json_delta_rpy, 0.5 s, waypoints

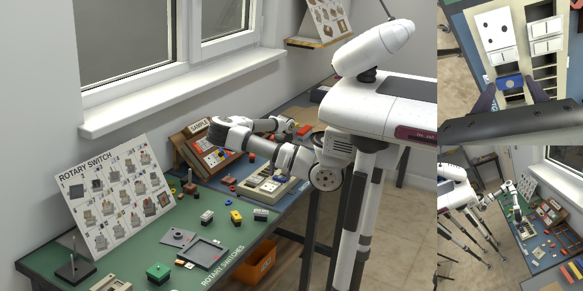R 503 -310 64, 0 0 -100, 100 -8 0, 63. Base. Camera -72 1303 971, 43 -80 -42, -88 -48 3

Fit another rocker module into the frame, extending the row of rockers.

{"arm": {"position": {"x": 19.2, "y": 56.4, "z": 51.4}, "rotation": {"roll": 0.4, "pitch": 0.0, "yaw": -13.1}}, "base": {"forward": -0.2, "left": 0.0, "turn_left": 0.0}}
